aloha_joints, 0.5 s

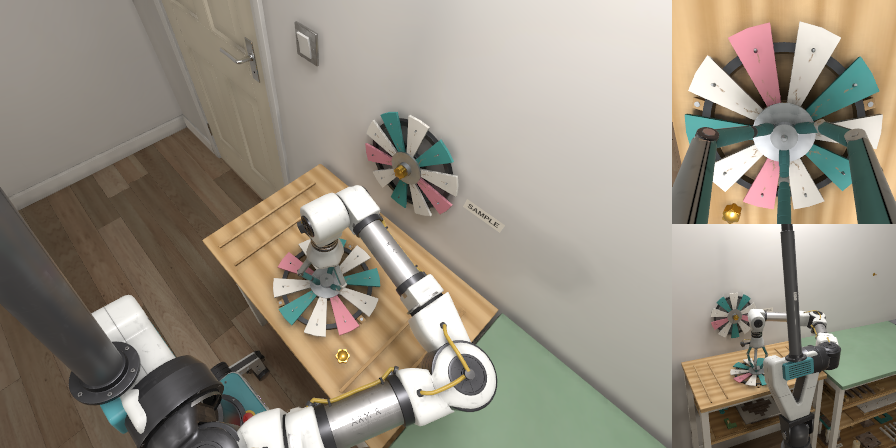R joints 104 32 -83 109 -87 97 -70, 479 -28 33, 1 0 -100, 84 -54 1, 32, tips 0 -22 198, 19 12 199, -19 11 199. Torso joints 183. Camera 223 -313 867, 40 39 -83, 71 -71 1
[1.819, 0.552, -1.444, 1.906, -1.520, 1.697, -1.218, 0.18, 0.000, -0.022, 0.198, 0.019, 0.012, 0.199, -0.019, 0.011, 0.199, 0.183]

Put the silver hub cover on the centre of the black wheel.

[1.821, 0.550, -1.443, 1.903, -1.518, 1.699, -1.219, 0.23, 0.000, -0.026, 0.199, 0.023, 0.013, 0.199, -0.022, 0.013, 0.199, 0.183]
